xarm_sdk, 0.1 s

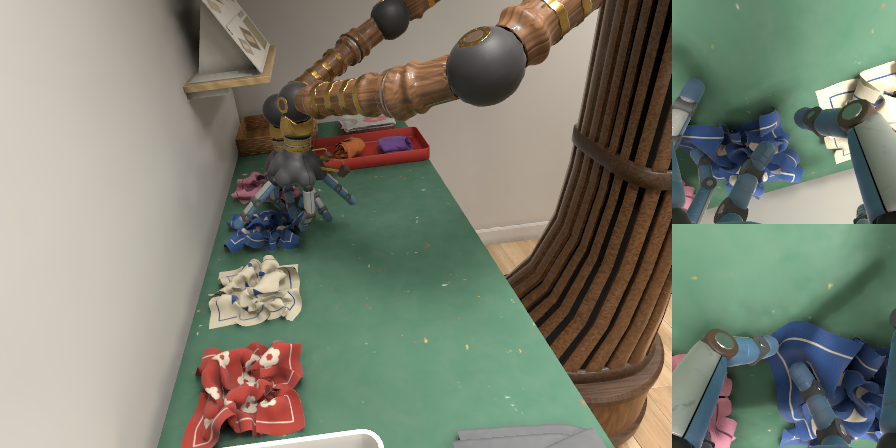R 808 -81 24, 0 0 -100, 77 64 0, 25, tips 0 -22 179, 142 0 161, 0 22 178, -147 0 157. L 788 115 98, 14 0 -99, -38 92 -5, 38, tips 0 28 179, 146 0 157, 0 -29 179, -146 0 158. Base. Camera 705 1048 644, -1 -85 -52, -99 7 -10
right.set_servo_cartesian([807.7, -81.2, 24.2, -180.0, 0.0, 129.5])
right.set_gripper_position(107)
right.move_thumb(0.0, -22.1, 179.0)
right.move_index(142.0, -0.1, 161.1)
right.move_middle(0.1, 22.2, 178.3)
right.move_ring(-146.5, -0.1, 157.0)
left.set_servo_cartesian([787.7, 114.8, 98.0, -177.1, 7.3, -157.1])
left.set_gripper_position(164)
left.move_thumb(0.0, 28.5, 178.7)
left.move_index(146.2, 0.0, 157.4)
left.move_middle(-0.1, -28.9, 178.6)
left.move_ring(-145.8, 0.2, 157.5)
base.move(0.0, 0.0, 0.0)

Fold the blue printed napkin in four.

right.set_servo_cartesian([808.5, -80.5, 20.8, -180.0, 0.2, 129.5])
right.set_gripper_position(108)
right.move_thumb(0.0, -22.2, 179.2)
right.move_index(145.1, -0.1, 158.1)
right.move_middle(0.1, 21.9, 178.3)
right.move_ring(-146.5, -0.1, 157.5)
left.set_servo_cartesian([787.9, 114.9, 97.8, -177.1, 7.3, -157.1])
left.set_gripper_position(163)
left.move_index(145.9, 0.0, 157.5)
left.move_middle(-0.1, -29.0, 178.6)
left.move_ring(-145.5, 0.2, 157.6)
